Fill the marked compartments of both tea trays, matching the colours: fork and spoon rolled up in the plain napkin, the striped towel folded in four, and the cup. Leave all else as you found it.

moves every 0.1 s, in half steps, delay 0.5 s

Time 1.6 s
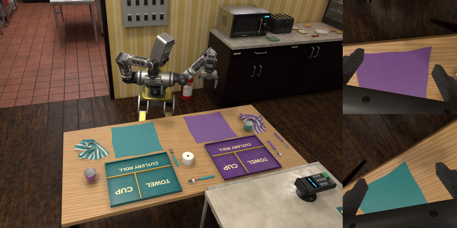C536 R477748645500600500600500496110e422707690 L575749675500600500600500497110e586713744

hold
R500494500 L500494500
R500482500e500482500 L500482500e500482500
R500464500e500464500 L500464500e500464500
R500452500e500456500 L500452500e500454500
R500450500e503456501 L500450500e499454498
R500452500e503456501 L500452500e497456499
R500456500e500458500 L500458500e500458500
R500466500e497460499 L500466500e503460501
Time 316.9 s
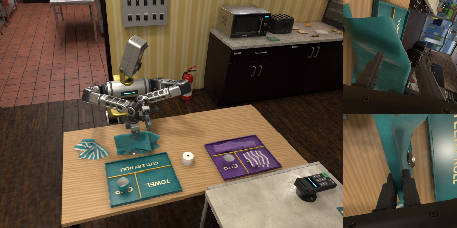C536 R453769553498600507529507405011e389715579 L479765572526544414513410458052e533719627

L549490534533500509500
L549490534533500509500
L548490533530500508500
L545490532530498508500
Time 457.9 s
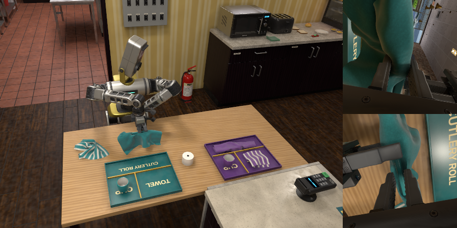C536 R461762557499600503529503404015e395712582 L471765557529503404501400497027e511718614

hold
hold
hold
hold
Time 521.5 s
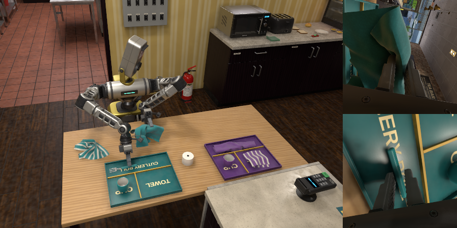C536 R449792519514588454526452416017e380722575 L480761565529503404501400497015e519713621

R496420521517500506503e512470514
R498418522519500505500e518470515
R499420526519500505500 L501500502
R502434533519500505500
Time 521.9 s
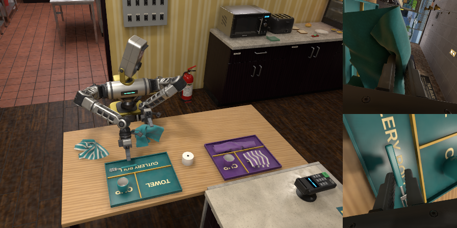C536 R448782523513590459526457414018e378717577 L480761565529503404501400497015e519713621

R506446543517500506504
R512462555517500506500
R517472564516502505500
R518480568516502505500
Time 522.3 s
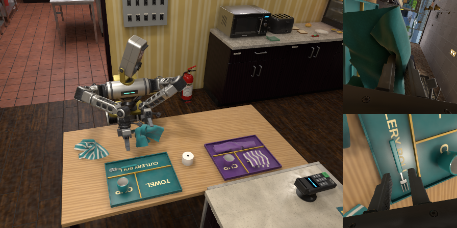C536 R447762528509596473528472408027e381711580 L480761565529503404501400497015e519713621

R518480568516500505500
R516480565516500505500
R514482558515500506505
R510486543511500503500
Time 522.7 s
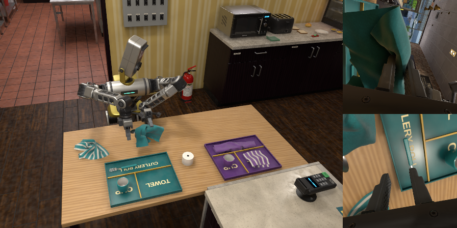C536 R450753540505599486528485405031e385708583 L480761566529503404501400497015e519713621

R508492527508500502500
R505496513
hold
hold
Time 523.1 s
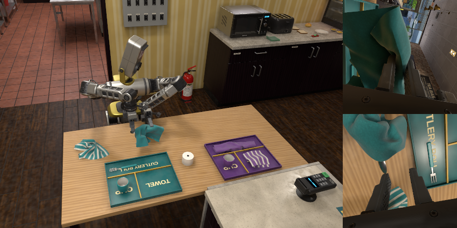C536 R453749554501600497528497404036e387705585 L480761566529503404501400497015e519713621

hold
hold
hold
hold
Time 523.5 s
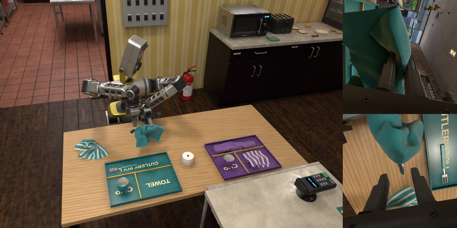C536 R454748557500600500528500404036e389705586 L480761566529503404501400497015e519713621

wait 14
R496504500
R492510498
R487518493
R483524494500500500493e480500497
R484528495
R486528496
R494530497498498501500
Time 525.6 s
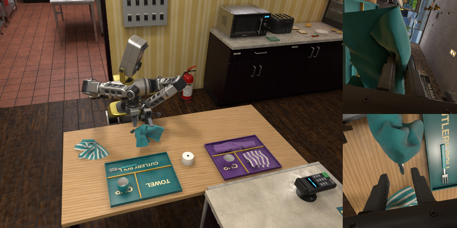C536 R453748557500600500528500404036e388705585 L480761566529503404501400497015e519713621

R499530498
R503528501500500500500
R503524501
R505520502
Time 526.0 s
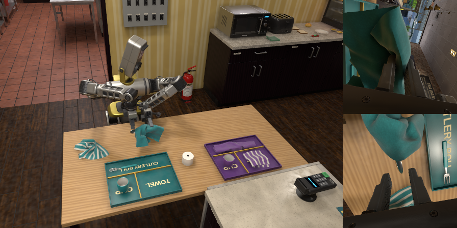C536 R450754556500600500529500404029e384706584 L480761566529503404501400497015e519713621

R505518502
R504514503
R503510501
hold
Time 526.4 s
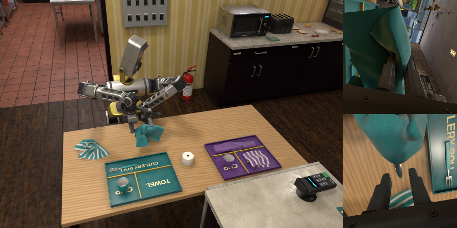C536 R450760556500600500529500404029e383708583 L480761566529503404501400497015e519713621

hold
hold
hold
hold
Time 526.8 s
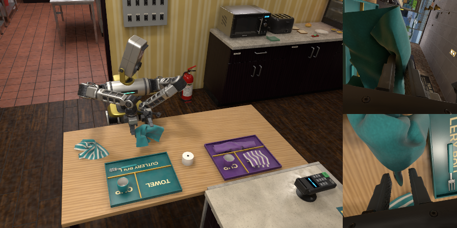C536 R451763556500600500529500404029e384709582 L480761565529503404501400497015e519713621

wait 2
R500500500500500500492
hold
R500500500500500500492
hold
R500500500500500500494
hold
